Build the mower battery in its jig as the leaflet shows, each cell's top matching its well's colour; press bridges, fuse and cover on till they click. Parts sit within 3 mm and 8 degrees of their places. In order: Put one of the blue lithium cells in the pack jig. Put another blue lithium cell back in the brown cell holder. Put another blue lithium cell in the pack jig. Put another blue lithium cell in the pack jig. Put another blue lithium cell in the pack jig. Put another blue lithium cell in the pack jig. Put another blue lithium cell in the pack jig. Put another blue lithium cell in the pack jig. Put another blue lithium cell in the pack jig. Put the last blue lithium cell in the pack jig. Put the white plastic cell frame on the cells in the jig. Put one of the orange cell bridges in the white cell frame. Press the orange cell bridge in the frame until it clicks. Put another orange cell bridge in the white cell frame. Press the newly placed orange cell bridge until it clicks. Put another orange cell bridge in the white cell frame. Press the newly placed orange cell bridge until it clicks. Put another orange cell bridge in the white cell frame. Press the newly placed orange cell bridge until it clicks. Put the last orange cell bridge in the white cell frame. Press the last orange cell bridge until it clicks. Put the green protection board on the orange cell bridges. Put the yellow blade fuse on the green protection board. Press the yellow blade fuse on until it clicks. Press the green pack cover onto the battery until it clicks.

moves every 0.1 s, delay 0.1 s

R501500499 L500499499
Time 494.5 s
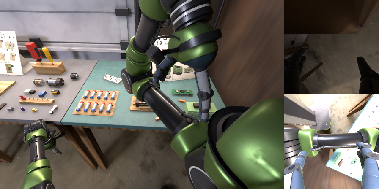C544 R525553302500600500447500585126t500425646i512574647m488574647e499575347 L365700343475588541546548425126t500575645i512426647m488426647e417637260 E468543

L500501493501501500500
L499504484
L498507468502502501500
R500499498 L496507454503502501500
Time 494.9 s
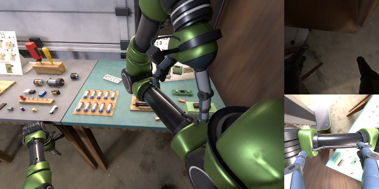C544 R525553302500600500447500585126t500425646i512574647m488574647e499575347 L365701340475588541546548425126t500575645i512426647m488426647e418639258 E468543

L496504443503501502500
L496499440502499502500
L498494447500498501500
L499492459497498499500
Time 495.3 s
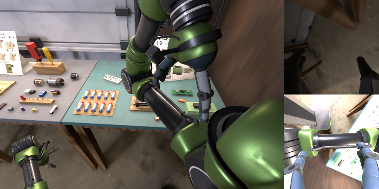C544 R525552302500600500447500585126t500425646i512574647m488574647e499575347 L364702322474586544544552427126t500575645i512426647m488426647e423649244 E468543

L500492474496499498500
L500495486
hold
hold
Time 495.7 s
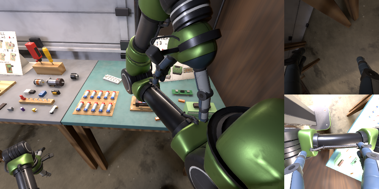C544 R525553302500600500447500585126t500425646i512574647m488574647e499575347 L364700313475588541546548425126t500575645i512426647m488426647e425653238 E468543

hold
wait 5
L501498499
R501498499 L501497499
R501495499e500497500 L501494499e499494501
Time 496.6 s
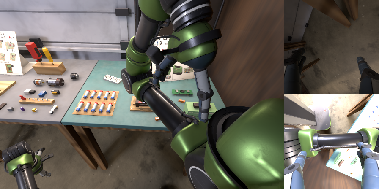C544 R525553302500600500447500585126t500425646i512574647m488574647e499575347 L364700313475588541546548425126t500575645i512426647m488426647e425653238 E468543

R501490499e500493500 L500490500e499489502
R501486499e500488500 L500486500e499484502
R501483499e500485500 L500482500e499481502
R501479499e500481500 L501478499e499478501
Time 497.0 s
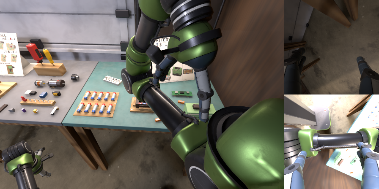C544 R525552302500600500447500585126t500425646i512574647m488574647e499576347 L364700313475588541546548425126t500575645i512426647m488426647e425653238 E468543

R501475499e500477500 L501474499e499475501
R501471499e500473500 L501471499e499473501
R501467499e500470500 L500468499e499472502
R500467499e499469500 L500467499e498472502
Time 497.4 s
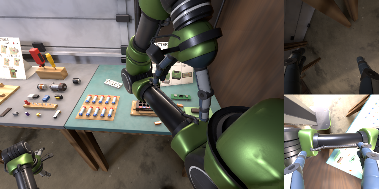C544 R525552302500600500447500585126t500425646i512574647m488574647e499576347 L364699313475588541546548425126t500575645i512426647m488426647e425654238 E468543

R500470499e499472500 L500469500e498472502
R501473499e500475500 L501472500e499473502
R501474499e500476500 L501474500e499473501
R501474499e500476500 L501474499e499473501
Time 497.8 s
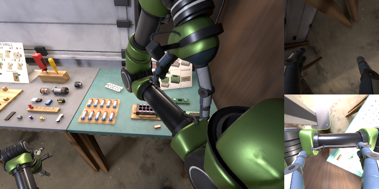C544 R525551302500600500447500585126t500425646i512574647m488574647e499574347 L364698313475588541546548425126t500575645i512426647m488426647e425654238 E468543

R501474499e500476500 L501473499e499473501
R501473499e500475500 L500472499e499473501
R501474499e500476500 L500473499e499473502
R501474499e500476500 L500474499e499473502
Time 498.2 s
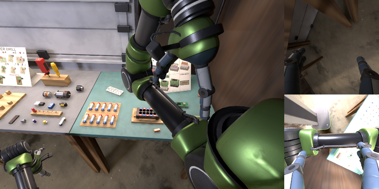C544 R525551302500600500447500585126t500425646i512574647m488574647e499574347 L364698313475588541546548425126t500575645i512426647m488426647e425654238 E468543

R501473499e499475500 L501473499e499473502
R501473499e499475500 L501473499e499473502
R501474498e499476499 L501473500e499473502
R501475498e499477499 L500474500e499473502
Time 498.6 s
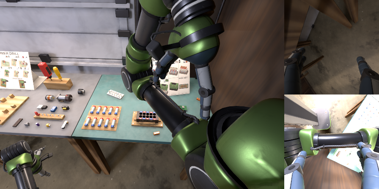C544 R525551302500600500447500585126t500425646i512574647m488574647e499574347 L364698313475588541546548425126t500575645i512426647m488426647e425654238 E468543

R500475499e500477500 L500474500e499473502
R500473499e500475500 L500472499e499473502
R501472499e500475500 L501472499e499473501
R501473499e500475500 L501473499e499473501
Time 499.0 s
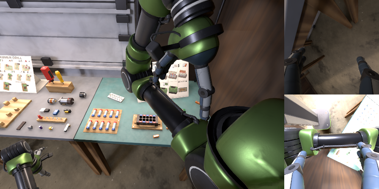C544 R525551302500600500447500585126t500425646i512574647m488574647e499573347 L364698313475588541546548425126t500575645i512426647m488426647e425652238 E468543

R501474499e500476500 L501474499e499473501
R501475499e500477500 L501474499e499473501
R501473499e500475500 L500472499e499473502
R501473499e500475500 L500473499e499473502
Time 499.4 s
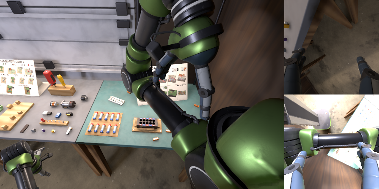C544 R525551302500600500447500585126t500425646i512574647m488574647e499575347 L364698313475588541546548425126t500575645i512426647m488426647e425654238 E468543

R501474498e500476500 L500473499e499473502
R501473498e500476500 L501473499e499473502
R501474498e500476500 L501474499e499473502
R501473499e500476500 L501473499e499473502
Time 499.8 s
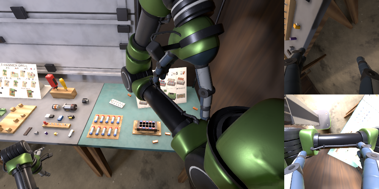C544 R525551302500600500447500585126t500425646i512574647m488574647e499574347 L364698313475588541546548425126t500575645i512426647m488426647e425654238 E468543

R501474499e500476500 L501473499e499473502
R501473499e500476500 L501473499e499473502
R501474499e500476500 L501473499e499473502
R501474499e500477500 L501474499e499473502
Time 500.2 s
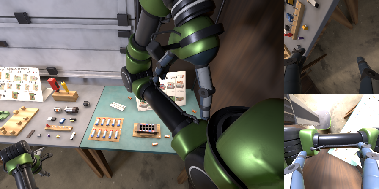C544 R525551302500600500447500585126t500425646i512574647m488574647e499574347 L364698313475588541546548425126t500575645i512426647m488426647e425654238 E468543

R501474499e500476500 L500473500e498472502
R501474499e500476500 L500473500e498472502
R501473498e499475500 L500472499e498472502
R501474498e499476499 L501473499e499472502
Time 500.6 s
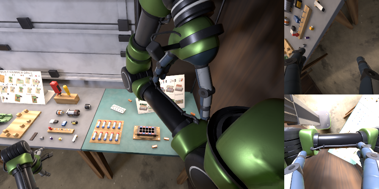C544 R525551302500600500447500585126t500425646i512574647m488574647e499575347 L364698313475588541546548425126t500575645i512426647m488426647e425654238 E468543

R501473498e499475499 L501472499e499472502
R501473499e500476500 L501473499e499472502
R501475499e500478500 L501475499e499472502
R501478499e500481499 L501479499e499472501
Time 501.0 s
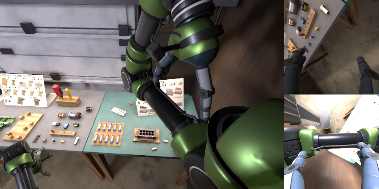C544 R525551302500600500447500585126t500425646i512574647m488574647e499575347 L364698313475588541546548425126t500575645i512426647m488426647e425654238 E468543

R501483499e500485499 L501483499e499477501
R501487499 L501487499e499484502
R501491499 L501491499e499491502
L500494499
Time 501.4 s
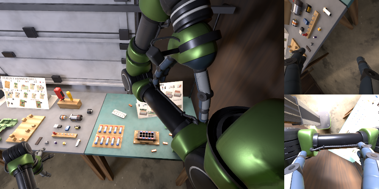C544 R525553302500600500447500585126t500425646i512574647m488574647e499576347 L364700313475588541546548425126t500575645i512426647m488426647e425653237 E468543

hold
hold
hold
R500504500495500497500 L505504499501505503500t500495500i500505500m500505500
R499509502488500494500 L510511498502512506500t500488500i500512500m500512500
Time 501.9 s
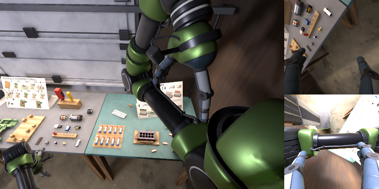C544 R525553302500600500447500585126t500425646i512574647m488574647e499575347 L364700313475588541546548425126t500575645i512426647m488426647e425653237 E468543

R497517506480500488500 L519518496501522509500t500488500i500512500m500512500
R496524509473500485500 L526521495498530511500t500489500i500511500m500511500
R495530511468500481500 L533521492493536509500t500489500i500511500m500511500
R494534511464500480500 L538520491487539507500t500489500i500511500m500511500
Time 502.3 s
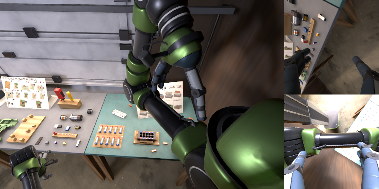C544 R524557303511597480449523583126t500425646i512574647m488574647e500591344 L369705313477585547525552418106t500562646i512439647m488439647e430656233 E468543

R494537511463500479500 L540517489484541506500t500489500i500511500m500511500
R494538510463500479500 L541516489482541506500t500489500i500511500m500511500
R495538509463500479500 L541515488482541505500t500489500i500511500m500511500
R495538508463500479500 L541515488481540505500t500489500i500511500m500511500
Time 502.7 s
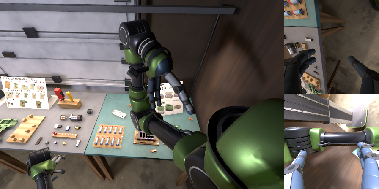C544 R522569306533575442460567563126t500425646i512574647m488574647e507622331 L382712309491591540480537410080t500549646i512452647m488452647e437658229 E468543

R496538507463500479500 L541515488481540505500t500489500i500512500m500512500
R497538505463500479500 L540514488481540505500t500488500i500512500m500512500
R498539503463500479500 L538514489481539504500t500488500i500512500m500512500
R500540500463500479500 L536512489482536503500t500488500i500512500m500512500
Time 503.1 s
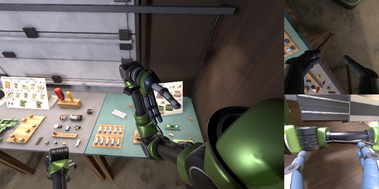C544 R521581309547532418481595526126t500425646i512574647m488574647e519646311 L396717306500598521437516424053t500536646i512465647m488465647e442659228 E468543

R502542494464500479500 L529510492486529503500t500496499i500503499m500503499
R506544488464500479500 L522507493490522502500t500485495i500512497m500512497
R511548478463500479500 L513504495494513501500t500497499i500503499m500503499
R516550469463500479500 Lt500487496i500511498m500511498
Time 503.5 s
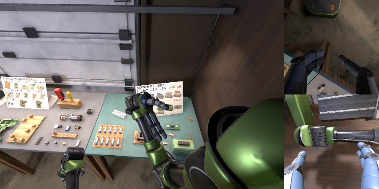C544 R521594308549482415506598483126t500425646i512574647m488574647e533659285 L406721302500600502413501450032t500525645i512475646m488475646e445660226 E468543

R522552458464500480500 L502500498t500502502i500500501m500500501
R527551450466499481500 Lt500494499i500505499m500505499
R531549444469499482500 Lt500486494i500512496m500512496
R533545441471498484500 Lt500504501i500498501m500498501
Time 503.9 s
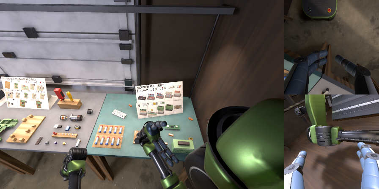C544 R527611297539437433528578444126t500425646i512574647m488574647e553660249 L408722302500600500411500455019t500518644i512482645m488482645e445660226 E468543

R534541439474498486500 Lt500508503
R536537438476498487500
R537534437478498487500
R538531436480498488500
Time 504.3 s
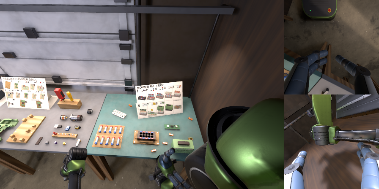C544 R538625278526413459542549423126t500425646i512574647m488574647e571646220 L407722302500600500411500455022t500520645i512481646m488481646e445660227 E468543

R537528438482498489500
R534525443484499490500
R528519454487499492500
R522513465490499494500
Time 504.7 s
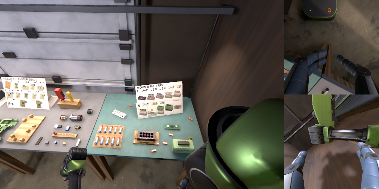C544 R550635258513403481549523416126t500425646i512574647m488574647e582629204 L407721303500600500411500455024t500521645i512480646m488480646e445660228 E468543

R513507480
hold
R501501498
hold
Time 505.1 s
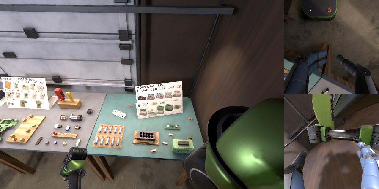C544 R556638249508401491550512415126t500425646i512574647m488574647e585623201 L407721303500600500411500455024t500521645i512480646m488480646e445660228 E468543

hold
B502500497
R500500499 B508498487
B517496472
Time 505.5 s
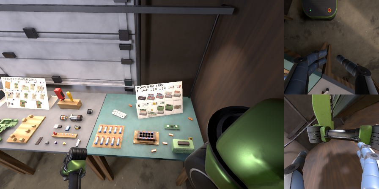C544 R556638249508401490550513415126t500425646i512574647m488574647e584623201 L407721303500600500411500455024t500521645i512480646m488480646e445660228 E468543

B525495458
B533493446
B539491436
B542490430
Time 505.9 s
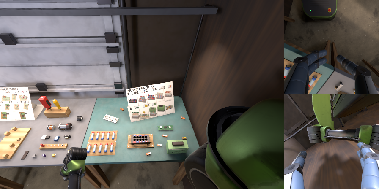C544 R556638250508401490550513415126t500425646i512574647m488574647e584623202 L407721303500600500411500455024t500521645i512480646m488480646e444660229 E468543

B543489427
B544489426
B542489429
B538491436
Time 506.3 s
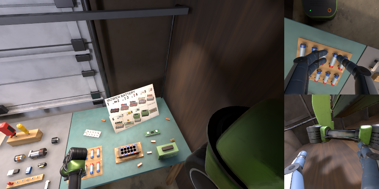C544 R556638249508401490550513415126t500425646i512574647m488574647e585623200 L408722302500600500411500455024t500521645i512480646m488480646e446660227 E468543

B532492445
B525494457
B517496471
B509499485
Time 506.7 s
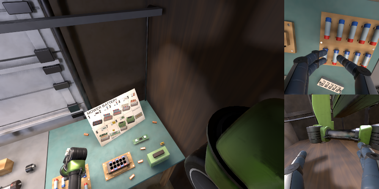C544 R556638248508401490550513415126t500425646i512574647m488574647e585623199 L408722302500600499411500455024t500521645i512480646m488480646e446660226 E468543

hold
hold
hold
hold
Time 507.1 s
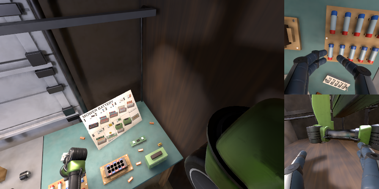C544 R556638249508401490550513415126t500425646i512574647m488574647e585623200 L407721302500600500411500455024t500521645i512480646m488480646e445660227 E468543

hold
hold
E512512
E538538
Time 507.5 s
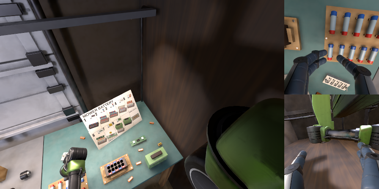C544 R556638249508401490550513415126t500425646i512574647m488574647e584623200 L407722302500600500411500455024t500521645i512480646m488480646e445660227 E468543

E568568
E587587
E584584
E560560
